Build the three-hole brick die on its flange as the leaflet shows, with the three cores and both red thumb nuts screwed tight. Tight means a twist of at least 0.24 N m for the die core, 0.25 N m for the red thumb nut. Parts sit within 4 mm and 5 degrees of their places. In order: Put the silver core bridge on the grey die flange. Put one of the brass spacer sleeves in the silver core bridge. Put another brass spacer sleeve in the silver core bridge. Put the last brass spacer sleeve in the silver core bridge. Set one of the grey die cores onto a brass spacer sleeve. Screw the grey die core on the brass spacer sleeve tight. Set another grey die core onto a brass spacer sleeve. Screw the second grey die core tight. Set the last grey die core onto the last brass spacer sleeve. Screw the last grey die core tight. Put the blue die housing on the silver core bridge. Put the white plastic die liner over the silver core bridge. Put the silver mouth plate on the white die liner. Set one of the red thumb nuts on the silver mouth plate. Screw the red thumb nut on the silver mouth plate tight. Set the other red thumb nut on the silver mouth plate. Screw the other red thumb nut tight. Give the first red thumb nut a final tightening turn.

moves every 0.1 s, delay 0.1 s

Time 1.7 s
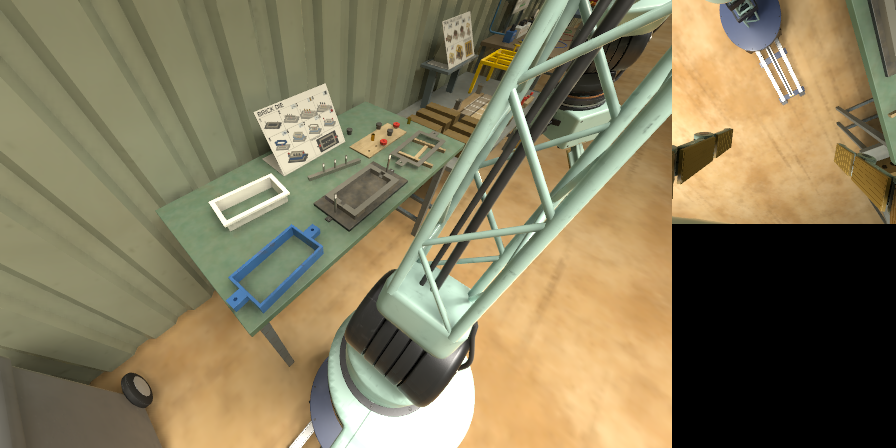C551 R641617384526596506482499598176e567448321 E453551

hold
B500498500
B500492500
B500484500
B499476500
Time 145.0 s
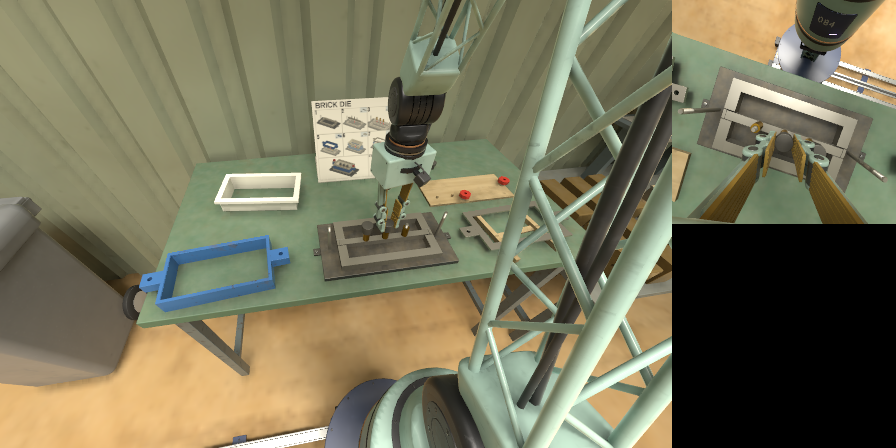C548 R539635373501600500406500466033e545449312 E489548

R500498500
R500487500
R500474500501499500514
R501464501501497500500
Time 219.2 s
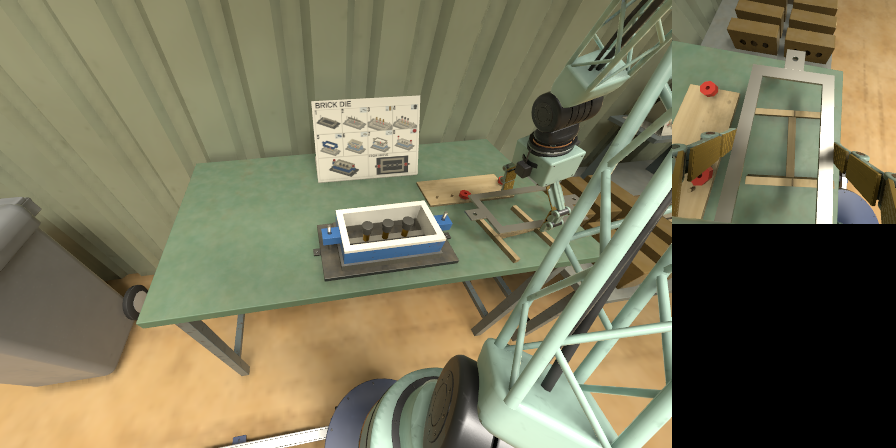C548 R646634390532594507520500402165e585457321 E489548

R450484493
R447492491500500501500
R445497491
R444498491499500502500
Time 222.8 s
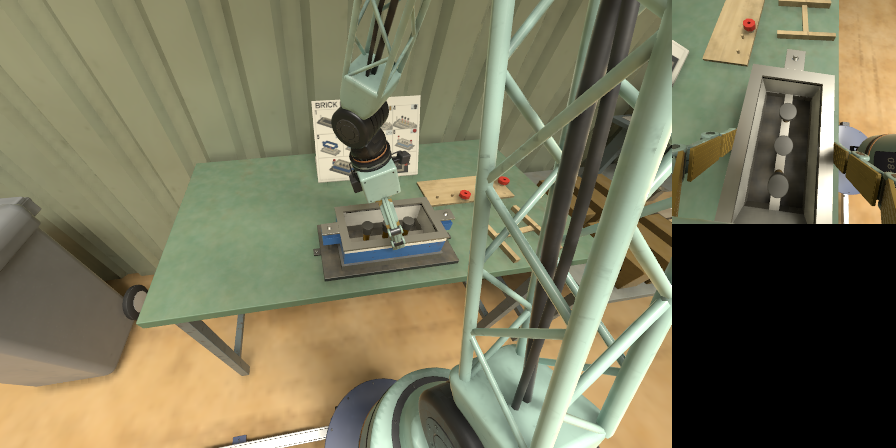C548 R540636373532595506516501401165e530452316 E489548

R499502500
hold
R499499500
R500497499
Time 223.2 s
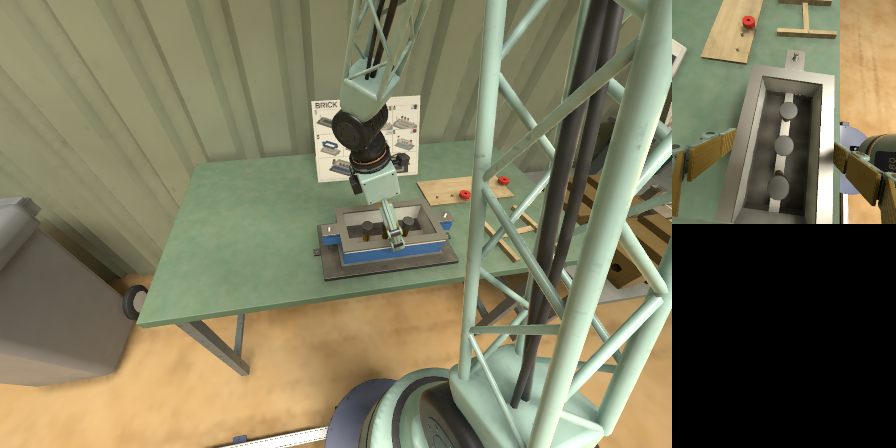C548 R540638373532595506516500401165e530453317 E489548

hold
hold
hold
hold
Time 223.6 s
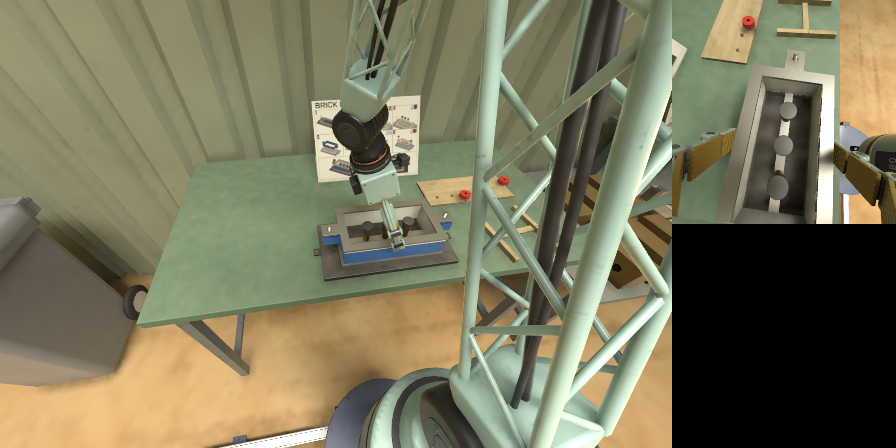C548 R540637373532595506516501401165e530453316 E489548

hold
R500500500500500500510
hold
hold
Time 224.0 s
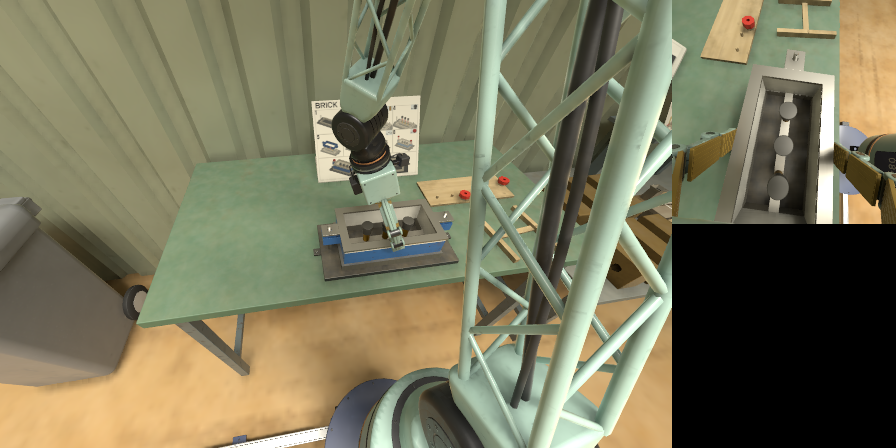C548 R540638373532595506516501401168e530453317 E489548

R500498500
R500488500
R501475500500499500460
R506464503500495502460
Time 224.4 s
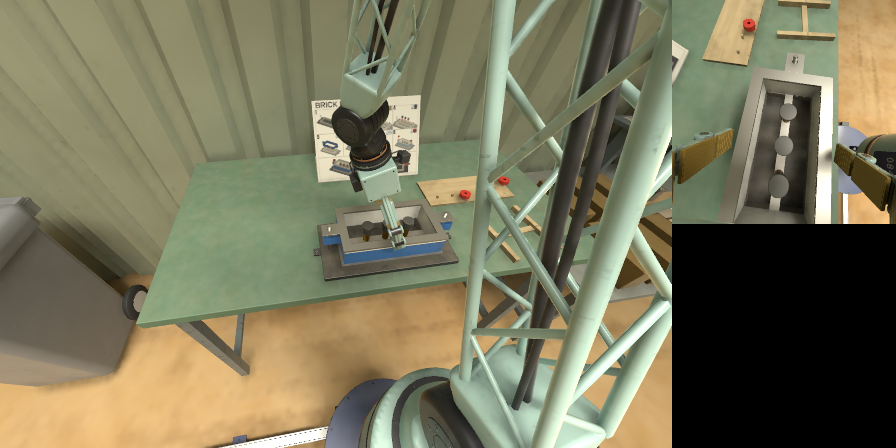C548 R540632373532595506516501401175e531450311 E489548

R513463508499491503460
R526472515500489504460
R535484521502488505460
R542494525504488505460
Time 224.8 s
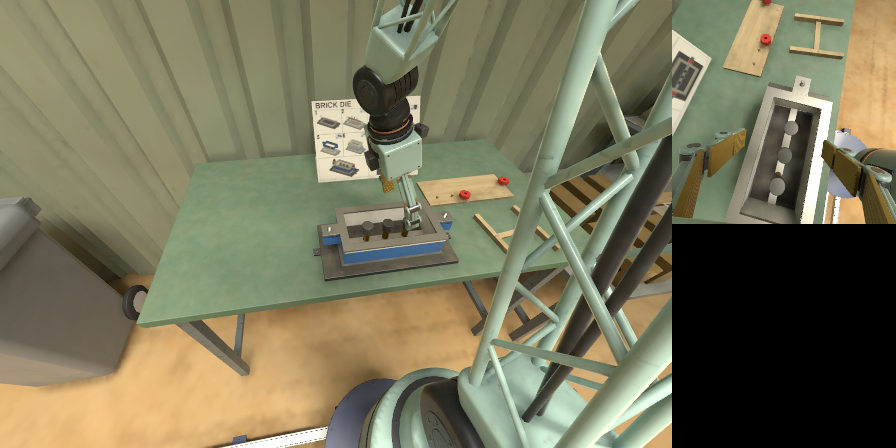C548 R549620379524596511531503405125e542445299 E489548

R543499525505489504460
R544503526506490503460
R545503526506490502471
R544503526506489501500
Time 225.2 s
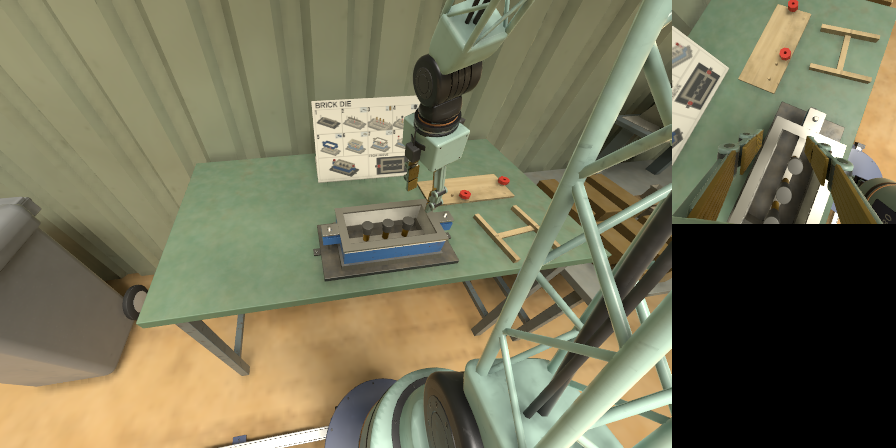C548 R568621390514597520546511412068e553445301 E489548

R543503526505490500500
R543503526505490499500
R545502526505490498500
R547503527504490497500
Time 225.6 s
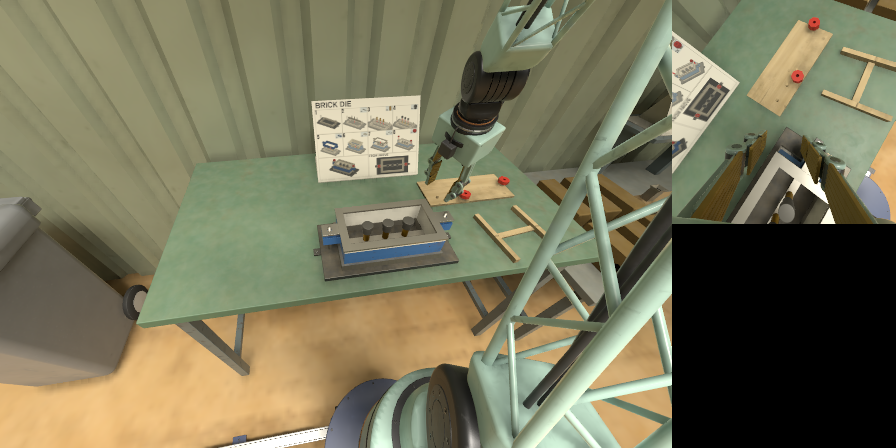C548 R585622401508596527559517421067e563448307 E489548

R547504528503490495500
R548504529502490494500
R548504530501491494500
R549504529500491494500
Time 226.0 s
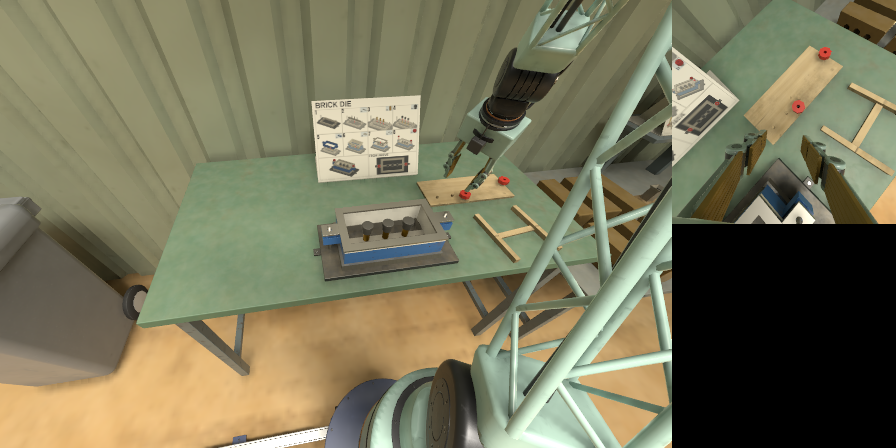C548 R605623413508595530571516431067e573453316 E489548

R549505529499490494500
R549505528497490494500
R548505528496490495500
R549505528494490497500
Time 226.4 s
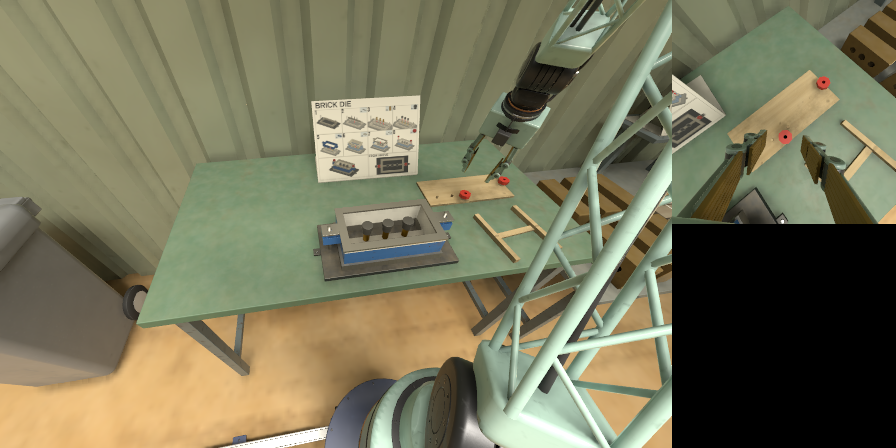C548 R625625425509596526582508443067e584460327 E489548

R549505526493491498500
R549505527492490499500
R548505526492490500500
R547507525491490500500
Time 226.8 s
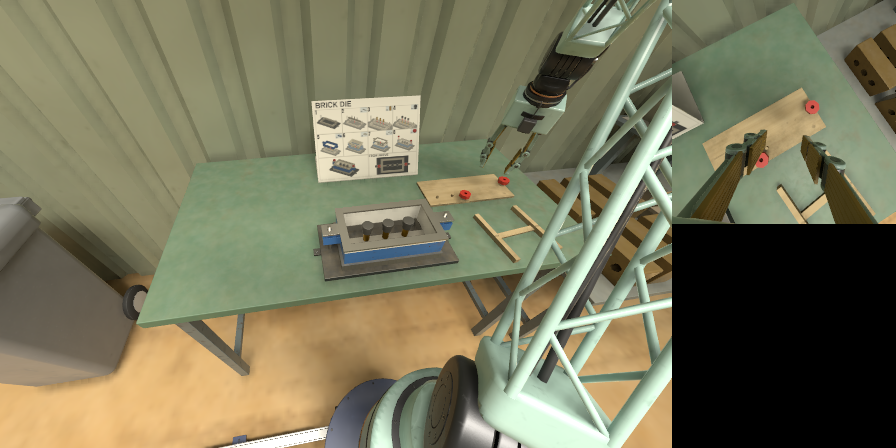C548 R646626437504599515590503456067e597472341 E489548

R544511523491491501500
R539515521492491501500
R532523516495493501500
R523527512497495500500
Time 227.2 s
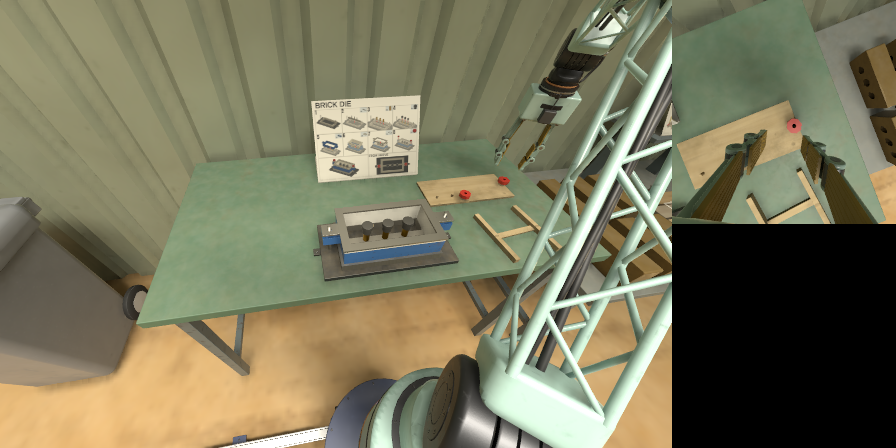C548 R662632445499600502595501468067e611489354 E489548

R513527507498496499500
R505524504
R501514501
R500505500501500499500
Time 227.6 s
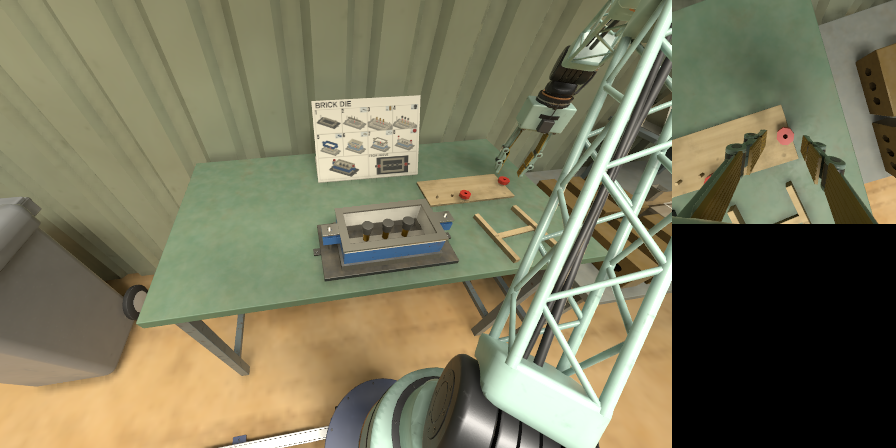C548 R666642447499600499596501471067e615497360 E489548

hold
hold
R501510500
R502520499501501499500
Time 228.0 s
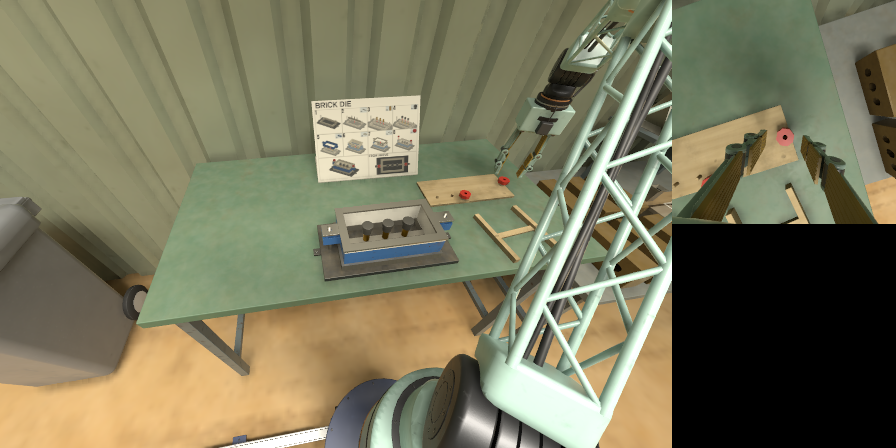C548 R666643447500600500596500471067e615497360 E489548

R502524499
R501517500
R500509500
hold
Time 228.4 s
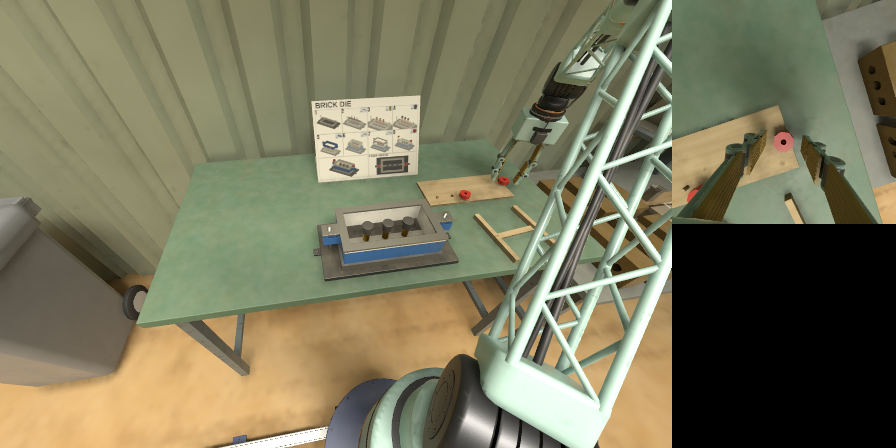C548 R667651447500600500595500470067e616500362 E489548

hold
R500500500500500500460
R500501500500500500460
R500500500500500500460
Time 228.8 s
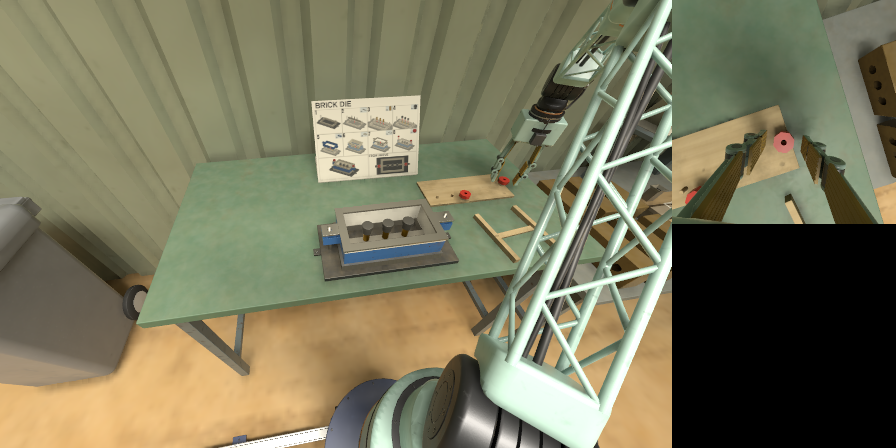C548 R667651447500600501595500470060e616500362 E489548

R500499500500500500465
hold
R500500500
hold
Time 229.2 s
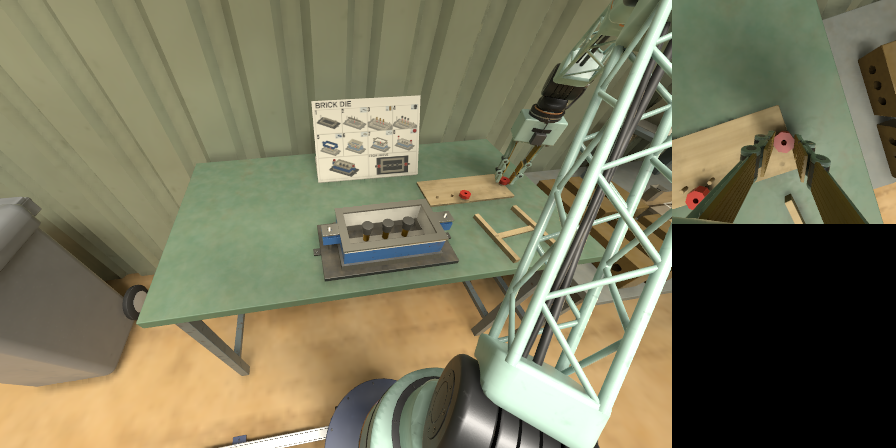C548 R667650447500600501595500470036e616500362 E489548

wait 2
R499487500500498500500
R498474499500495500500
R493461494500490500500
R486460490500486500500
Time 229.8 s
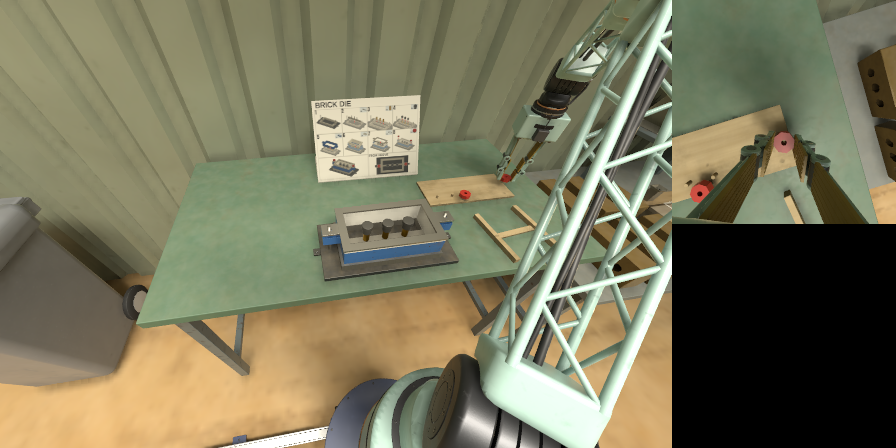C548 R666643446501600501597500475036e613494358 E489548

R476464483499483501500
R468471478499483501500
R462481473498484501500
R459487470498485501500
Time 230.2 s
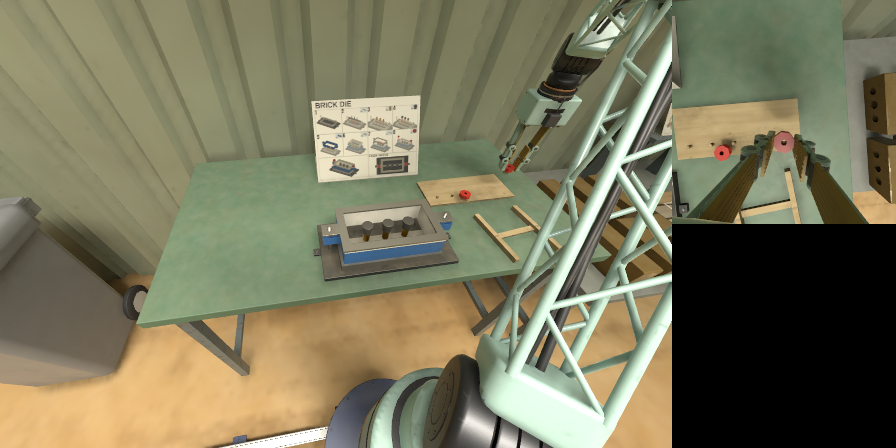C548 R655629439501600502600499499036e604480348 E489548

R458493470498485501500
R457494469498485501500
R458494469498486501500
R457494469498486502500
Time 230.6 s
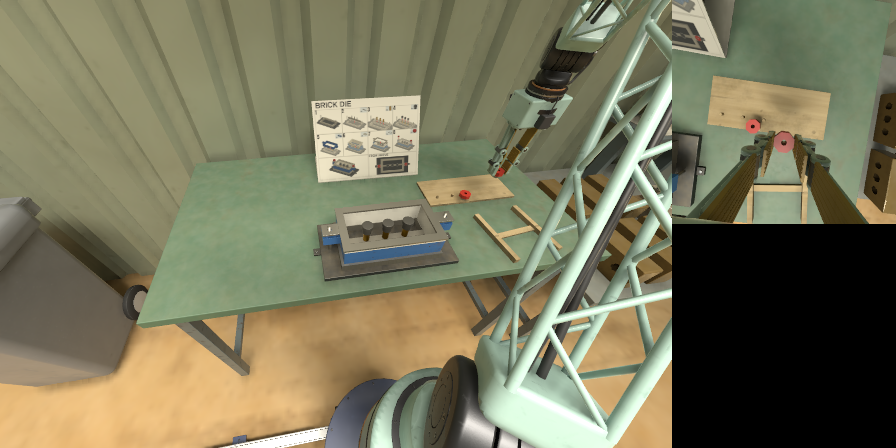C548 R637626425502600502598498522036e592469338 E489548

R457494470498486502500
R457494469498486502500
R458494470498486502500
R457494469498486502500
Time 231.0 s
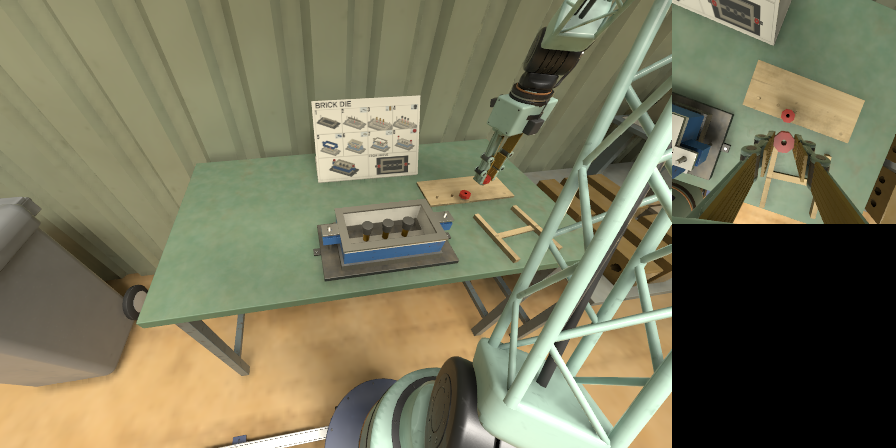C548 R619623412501600502591498542036e582460328 E489548

R457494470498487502500
R457494470499488501500
R458495470499489501500
R457494469498490502500
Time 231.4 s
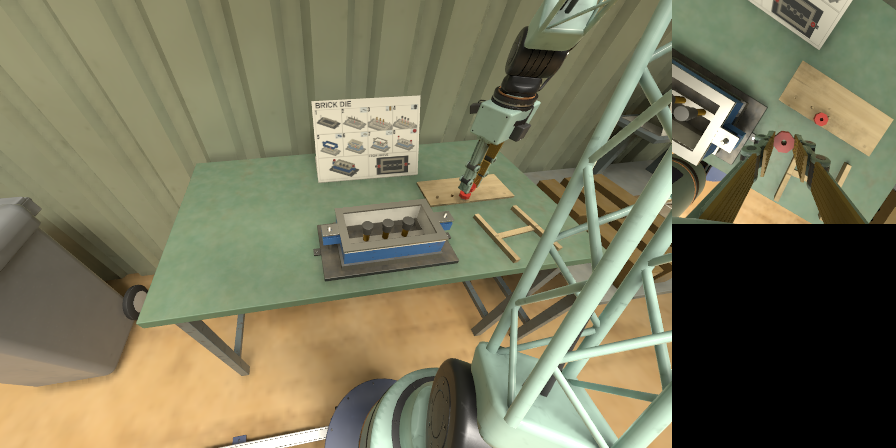C548 R600621399501600502581498558036e571452317 E489548

R458494470498490502500
R460495471498491502500
R468500477499493502500
R477504484499495502500
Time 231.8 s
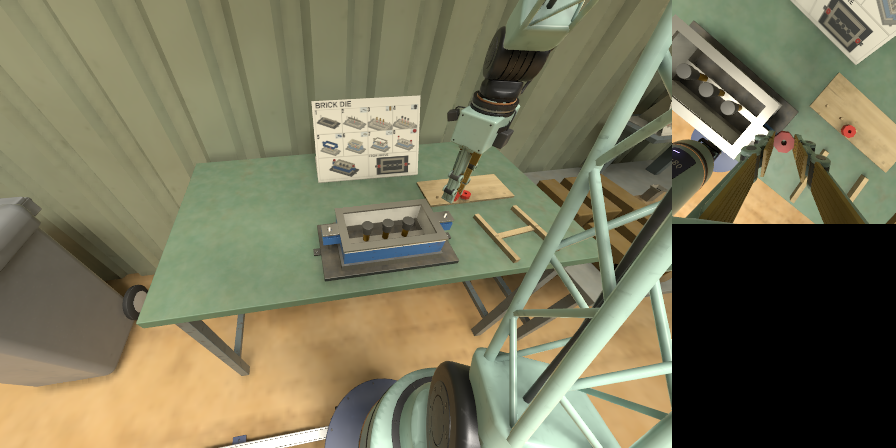C548 R583619387502600502572498569036e563447306 E489548

R489504492498497503500
hold
hold
hold
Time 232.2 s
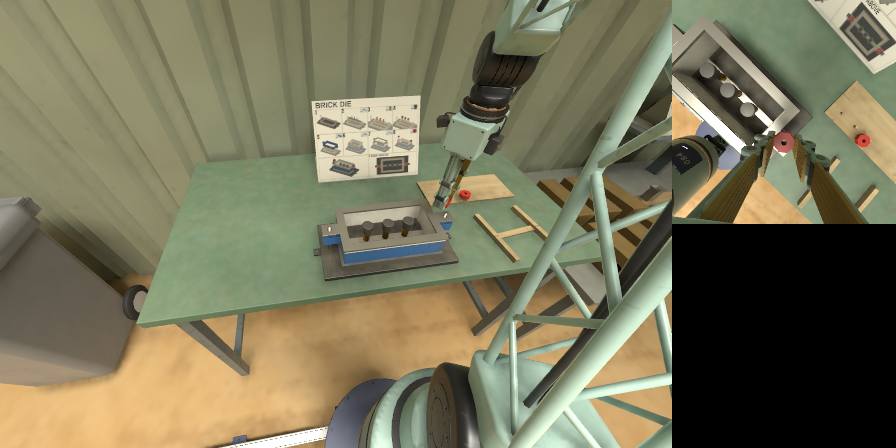C548 R579620384499600500570500572036e563448306 E489548

R500500500
R501501499
R502501497500500499500
R503501496
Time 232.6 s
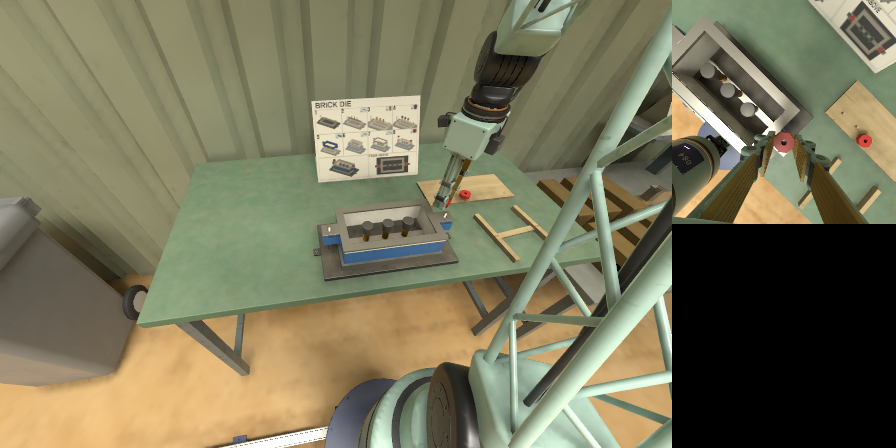C548 R579620383499600500570500572036e563448306 E489548

R504501496
R504501497
R503501497
R503502496
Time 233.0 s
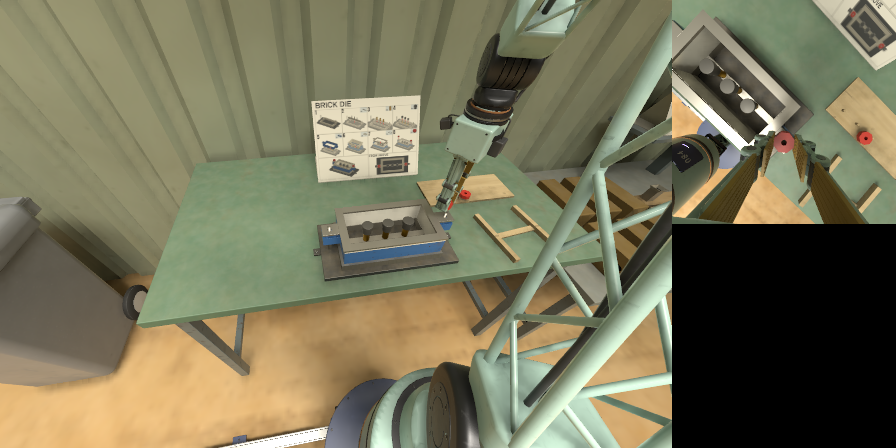C548 R581621382499600500570500572036e563447306 E489548

R504502496
R504502497
R503501497500500499500
R502503498
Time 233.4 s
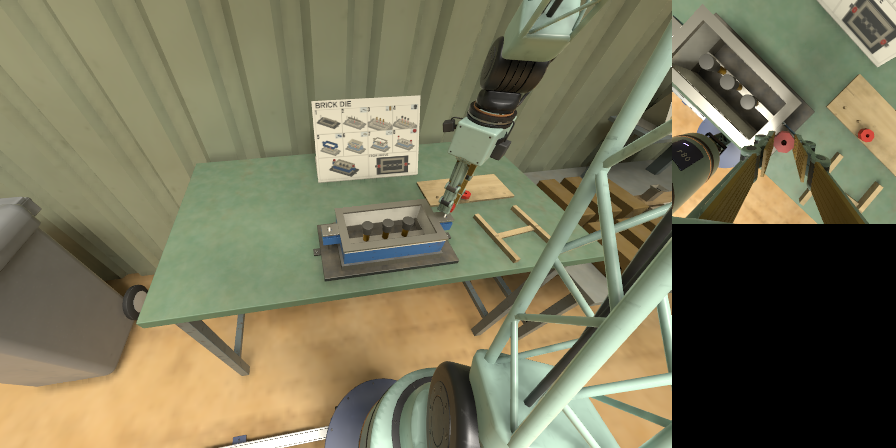C548 R582622380500600500570500572036e564447305 E489548

R500504499
R500506501
R500505500
R500505500
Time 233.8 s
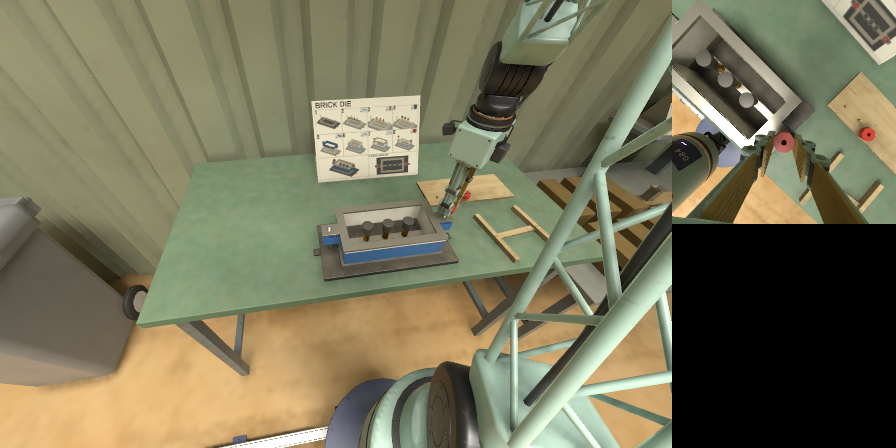C548 R583624380501600500570500572036e564448307 E489548

R500505499
R500505500
R500500500
hold
